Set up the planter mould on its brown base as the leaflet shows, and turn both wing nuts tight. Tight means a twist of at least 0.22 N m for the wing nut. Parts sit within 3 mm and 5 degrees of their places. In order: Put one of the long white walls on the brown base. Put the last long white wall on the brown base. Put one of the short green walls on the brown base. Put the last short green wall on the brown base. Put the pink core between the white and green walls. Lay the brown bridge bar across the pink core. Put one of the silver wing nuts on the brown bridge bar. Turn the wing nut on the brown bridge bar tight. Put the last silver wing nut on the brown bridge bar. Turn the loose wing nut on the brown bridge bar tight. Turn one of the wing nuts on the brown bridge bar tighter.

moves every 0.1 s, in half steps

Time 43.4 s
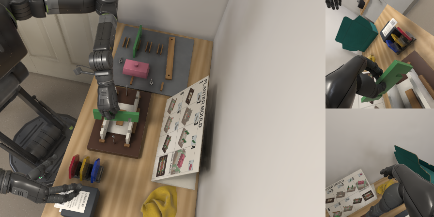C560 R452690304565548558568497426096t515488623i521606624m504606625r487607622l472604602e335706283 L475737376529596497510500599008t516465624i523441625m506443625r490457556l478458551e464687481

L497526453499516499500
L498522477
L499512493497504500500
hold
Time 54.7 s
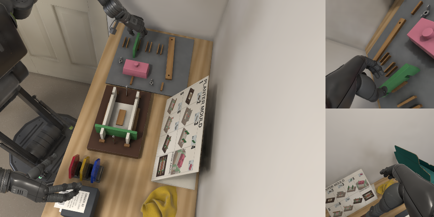C560 R452690304566548558568497426096t515488623i521606624m504606625r487607622l472604602e335706283 L496759507505595531402500518028t515475624i524432625m506432625r491460566l479461560e415670535

hold
hold
hold
L499502499
L499508499499500499500
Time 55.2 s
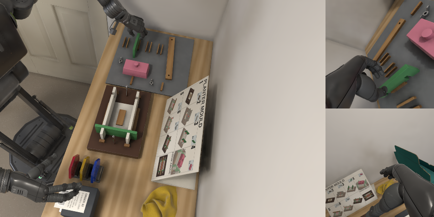C560 R452690304566548558568497426096t515488623i521606624m504606625r487607622l472604602e335706283 L496759507506595531402500518028t515475624i524432625m506432625r491460566l479461560e415670535

L499518499
L499526499
L500530500499500501500
L500530500
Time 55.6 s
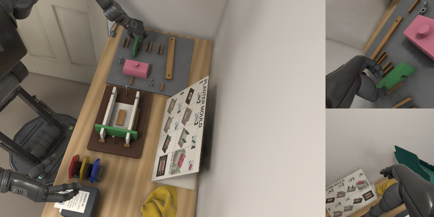C560 R452690304566548558568497426096t515488623i521606624m504606625r487607622l472604602e335706283 L496765507505595529402500518028t515475624i524432625m506432625r491460566l479461560e417671534

L499522499
L499514499
L499506499
hold
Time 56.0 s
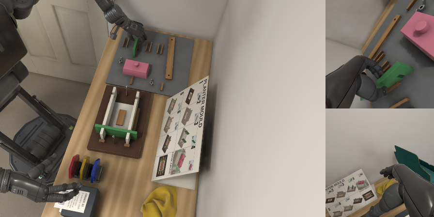C560 R452690304566548558568497426096t515488623i521606624m504606625r487607622l472604602e335706283 L496768507505595529402500518028t515475624i524432625m506432625r491460566l479461560e419673533

hold
Lt500498500i500503500m500503500
Lt500495500i500505500m500505500
Li500505500m500505500
Lt500496500i500505500m500505500
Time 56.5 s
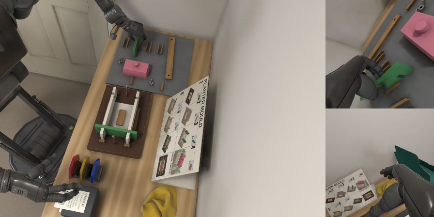C560 R452690304566548558568497426096t515488623i521606624m504606625r487607622l472604602e335706283 L496768507505595529402500518020t515471624i524436625m506436625r491460566l479461560e419673533

Lt500497500i500505500m500505500
Lt500497500i500505500m500505500
Lt500497500i500505500m500504500
Lt500496500i500503500
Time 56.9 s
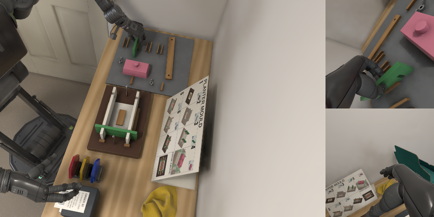C560 R452690304566548558568497426096t515488623i521606624m504606625r487607622l472604602e335706283 L496768507505595529402500518011t515468624i524442626m506442626r491460566l479461560e419673533

Lt500499500i500501500
Lt500495499i499502499m500503499l500500499
Lt501491497i499505498m500505497r500500497l500500497
Lt501489496m499505497l501500497
Li499505498r500500497
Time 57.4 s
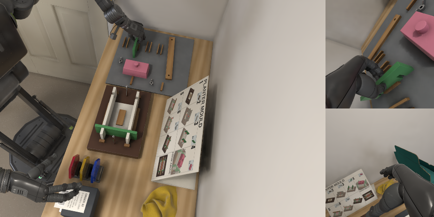C560 R452690304566548558568497426096t515488623i521606624m504606625r487607622l472604602e335706283 L496768507505595529402500518008t515466624i524443625m506443625r491460563l479461557e419673533

Lt501489497i499506498m499506498r500500497l501499497
L499492499
L499480499r499500497l500500498
L502460493501502499500r499500497l500500498
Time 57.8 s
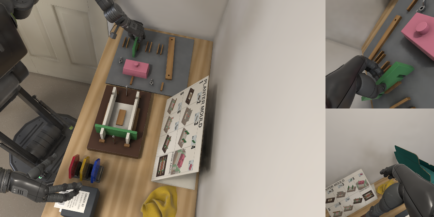C560 R452690305565548558568497426096t515488623i521606624m504606625r487607622l472604602e335706283 L496766507506595529402500519008t515466624i524444625m506443626r490460560l479460554e418672534

L506438483501506499500
L511422471500512500500
L517412454500520500500m500506497r500499498l500499498e481492507
L523410440500526500500
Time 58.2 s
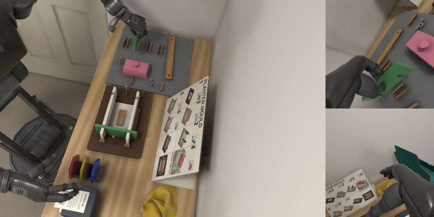C560 R452690304566548558568497426096t515488623i521606624m504606625r487607622l472604602e335706283 L499751500509595529404500528008t515466624i524444625m506443626r490460557l479460552e414669535

L528410430500530500500
L528414424500532500500r500498499l500499499
L526416420500536500500
L522420419500538500500
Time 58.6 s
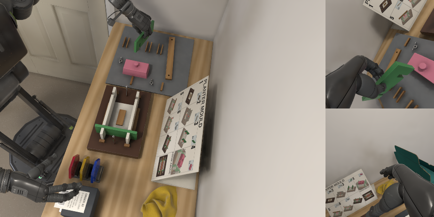C560 R452690304566548558568497426096t515488623i521606624m504606625r487607622l472604602e335706283 L504734485515595526413500550008t515466624i524444625m506443626r490458556l478458551e417670534

L521420414500538500500
L515428414500538500500
L511436413500540500500
L503448412500542500500
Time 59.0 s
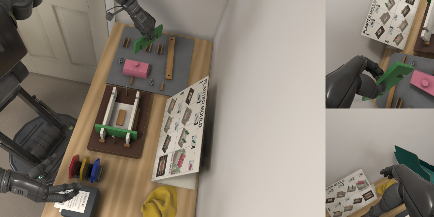C560 R452690304566548558568497426096t515488623i521606624m504606625r487607622l472604602e335706283 L508721468521595521430500571008t515466624i524444625m506443626r490458556l478458551e425674531

L496458414501542499500
L488472418501540499500
L481482419500540500500
L474496420499540499500
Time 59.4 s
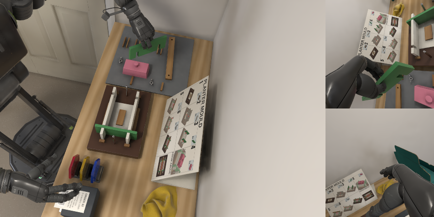C560 R452690304565548558568497426096t515488623i521606624m504606625r487607622l472604602e335706283 L506716453526595515450500586008t515466624i524444625m506443626r490458556l478458551e433678526

L467508421499540499500
L460520422500540500500
L453528421500540500500e528514477
L450538423500538500500e523512481
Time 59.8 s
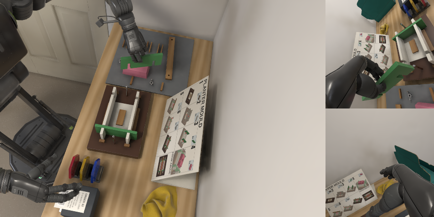C560 R452690304565548558568497426096t515488623i521606624m504606625r487607622l472604602e335706283 L498721435530595507479500598008t515466624i524444625m506443626r490458556l478458551e439681521

L446546425500538500500
L440552427499538501500
L440558430499538501500
L447558440500534500500
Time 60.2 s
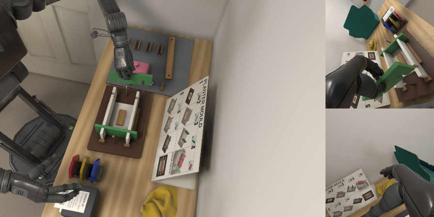C560 R452690304565548558568497426096t515488623i521606624m504606625r487607622l472604602e335706283 L487732420530595498505500600008t515466624i524444625m506443626r490458556l478458551e444685516

L458554452499526499500
L470542468499518499500
L482528484500510500500
L492514494
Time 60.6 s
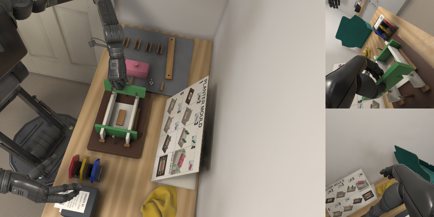C560 R452690304565548558568497426096t515488623i521606624m504606625r487607622l472604602e335706283 L482740414530595495516500599008t515466624i524444625m506443626r490458556l478458551e447690512

hold
hold
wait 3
L497496503
hold
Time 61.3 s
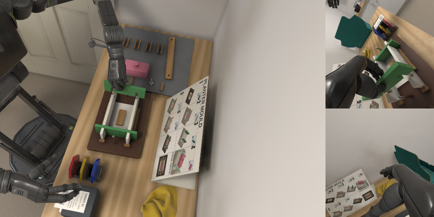C560 R452690304565548558568497426096t515488623i521606624m504606625r487607622l472604602e335706283 L481740414530595495516500599008t515466624i524444625m506443626r490458556l478458551e447690512

hold
L499498501
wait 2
L497502500499500499500
L497508500499500496500
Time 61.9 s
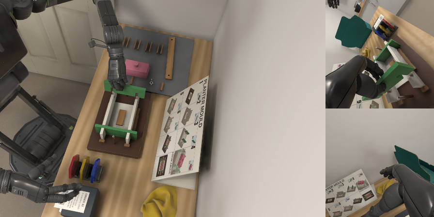C560 R452690304565548558568497426096t515488623i521606624m504606625r487607622l472604602e335706283 L481741414531595495516500599008t515466624i524444625m506443626r490458556l478458551e446690512

L494514500499500493500
L494520500499500493500
L494524500
L497526500
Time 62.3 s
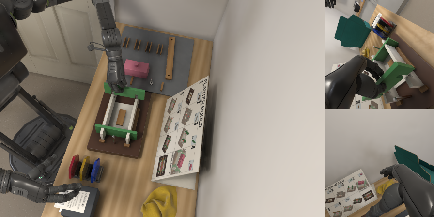C560 R452690304565548558568497426096t515488623i521606624m504606625r487607622l472604602e335706283 L481746414534594494516500599008t515466624i524444625m506443626r490458556l478458551e446691513

L500528500
L500528500499502499500
L497522500
L497516500
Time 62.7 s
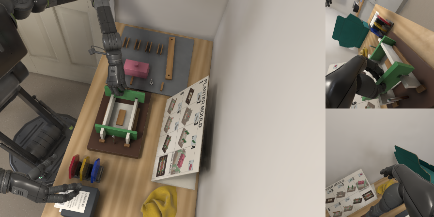C560 R452690304565548558568497426096t515488623i521606624m504606625r487607622l472604602e335706283 L481751414534594493517501599008t515466624i524444625m506443626r490458556l478458551e445693513

hold
hold
L499498501
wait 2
L497498500500498500500
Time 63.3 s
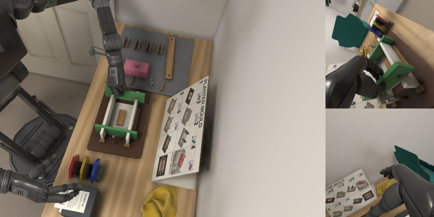C560 R452690304565548558568497426096t515488623i521606624m504606625r487607622l472604602e335706283 L481752414534594493517501599008t515466624i524444625m506443626r490458556l478458551e445693512

L497500500
L497504500
L499506501501500499500
L500508500
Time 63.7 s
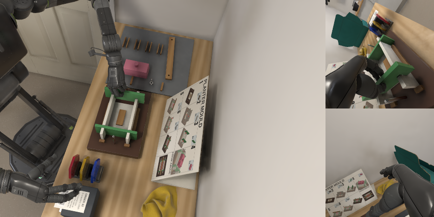C560 R452690304565548558568497426096t515488623i521606624m504606625r487607622l472604602e335706283 L481753414535594494516500599008t515466624i524444625m506443626r490458556l478458551e445694512

L499508499
L497508500
L499508501
L499508501
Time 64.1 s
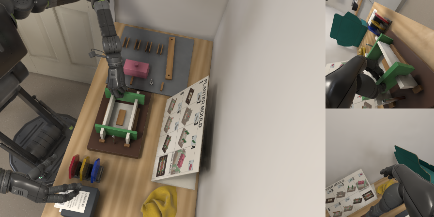C560 R452690304565548558568497426096t515488623i521606624m504606625r487607622l472604602e335706283 L481756414535594494516500599008t515466624i524444625m506443626r490458556l478458551e445695512

L500508500
L500508500
L499508501
L497508500
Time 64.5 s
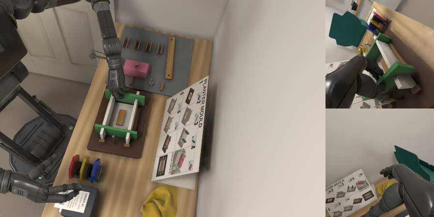C560 R452690304565548558568497426096t515488623i521606624m504606625r487607622l472604602e335706283 L481758414535594494516500599008t515466624i524444625m506443626r490458556l478458551e446695512

L497508500
L499508501e503496497
L499508501
L500508500
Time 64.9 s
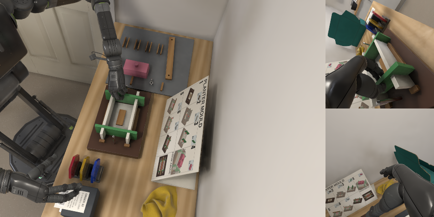C560 R452690304565548558568497426096t515488623i521606624m504606625r487607622l472604602e335706283 L481760414535594494516500599008t515466624i524444625m506443626r490458556l478458551e446695511

L497508500
L499508501
L499508501
L500508500
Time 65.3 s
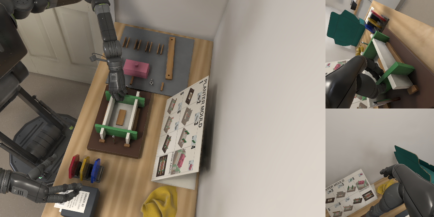C560 R452690304565548558568497426096t515488623i521606624m504606625r487607622l472604602e335706283 L481762414535594494516500599008t515466624i524444625m506443626r490458556l478458551e446696511

hold
L499502501
hold
hold
L500498500
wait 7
Lt501491497i499504499m500504498
Lt500498500i500501500m500501500
Lt500501500i500499500m500499500
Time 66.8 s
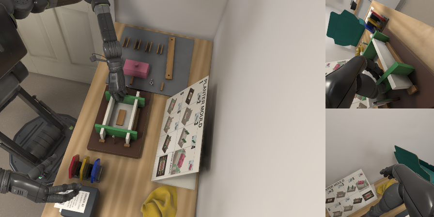C560 R452690304566548558568497426096t515488623i521606624m504606625r487607622l472604602e335706283 L481762414535594494516500599009t515467624i524443626m506443626r490458556l478458551e446696511

Lt500501500i500499500m500499500
Lt500502500i500498500m500498500
Lt500502500i500497500m500497500
Lt500506500i500492500m500492500r500501502l500501501
Lt500504500r500501504l500501504
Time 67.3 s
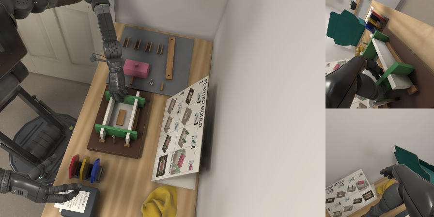C560 R452690304565548558568497426096t515488623i521606624m504606625r487607622l472604602e335706283 L481762414535594494516500599020t515472624i524437625m506437626r490458557l478459551e446696511

Ll500501503
Lr500501506l501501505
L497496500i499499500l500500503
L497488500r500501504l500500503
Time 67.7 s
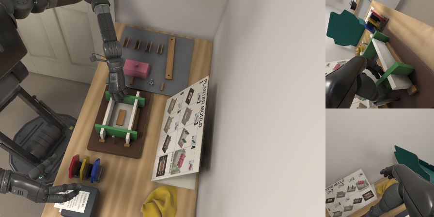C560 R452690304565548558568497426096t515488623i521606624m504606625r487607622l472604602e335706283 L481762414535594494516500599025t515473624i524434625m506434626r490460563l478460557e446696511

L499476501
L498452504r500500502l500500502
L501436510l501501502
L508432526500502503500
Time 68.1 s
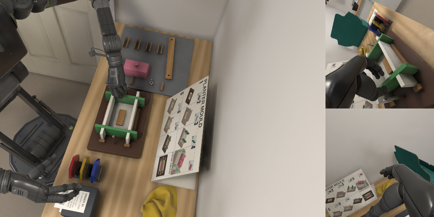C560 R452690304565548558568497426096t515488623i521606624m504606625r487607622l472604602e335706283 L481752415535594494516500599025t515473624i523434625m506434626r490460566l479461559e445693512

L511444544500506506500t500502500i500497500m500497500
L519466570501508507500t500507500i500493500m500493500
L526488588503510509500t500506500
L529504601504510507500
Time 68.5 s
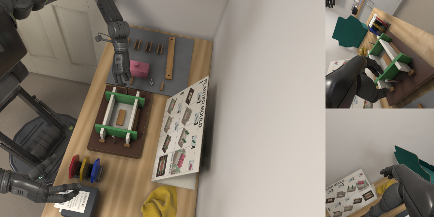C560 R452690304566548558568497426096t515488623i521606624m504606625r487607622l472604602e335706283 L485747430530595493522500598037t515479625i523427626m506427626r490460566l479461559e440687519

L532512604503510506500
L529520604504510504500
L529524601504512504500
L529528601504512504500
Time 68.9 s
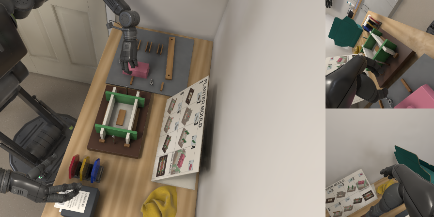C560 R452690304566548558568497426096t515488623i521606624m504606625r487607622l472604602e335706283 L491751450526596493529499596038t515479624i523427626m506427626r490460566l479461559e434683524

L528530594503510506500
L522534578500508506500
L517532559498508504500
L510528537
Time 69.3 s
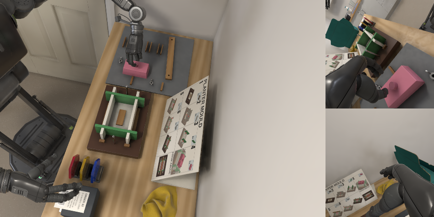C560 R452690304565548558568497426096t515488623i521606624m504606625r487607622l472604602e335706283 L496758465522597491535501594038t515479624i523427626m506427626r490460566l479461559e433683525

L505518517
L500510506
hold
hold
hold
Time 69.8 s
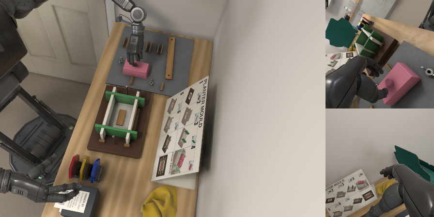C560 R452690304565548558568497426096t515488623i521606624m504606625r487607622l472604602e335706283 L496760467522597492535500594038t515479624i523427626m506427626r490460566l479461559e434684524

hold
L500502500
L500508500501502501500
L499516499
L500522497
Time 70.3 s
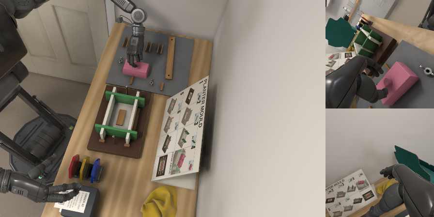C560 R452690304565548558568497426096t515488623i521606624m504606625r487607622l472604602e335706283 L496763467521597492536500593038t515479624i523427626m506427626r490460566l479461559e435685524

L500524497
L499522499
L497516500
L499510499
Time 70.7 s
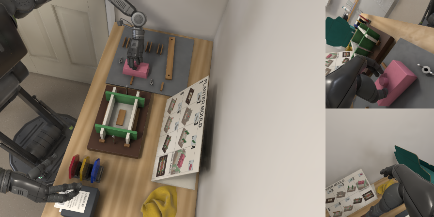C560 R452690304565548558568497426096t515488623i521606624m504606625r487607622l472604602e335706283 L496767467521597492536500593038t515479624i523427626m506427626r490460566l479461559e436687523

L499504499
hold
hold
Lt500496500i500503500m500504500
Lt500490500i500509500m500510500
